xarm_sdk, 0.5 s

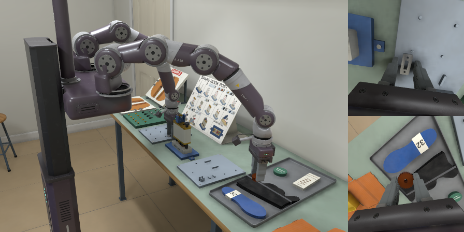R 467 -515 133, 0 1 -100, 34 94 1, 34. L 472 150 24, 0 1 -100, 0 100 1, 36. Base. Camera -273 -1250 742, 44 82 -36, 88 -47 1
right.set_servo_cartesian([466.6, -514.7, 132.8, 179.7, -0.2, 160.0])
right.set_gripper_position(308)
left.set_servo_cartesian([472.3, 150.2, 24.4, 179.6, -0.1, 179.9])
left.set_gripper_position(328)
base.move(0.0, 0.0, 0.0)

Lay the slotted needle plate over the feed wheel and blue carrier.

right.set_servo_cartesian([466.3, -514.7, 133.2, 179.7, -0.2, 160.0])
right.set_gripper_position(1)
left.set_servo_cartesian([472.1, 149.8, 24.6, 179.7, 0.1, 179.9])
left.set_gripper_position(2)
base.move(-0.1, 0.1, 0.0)
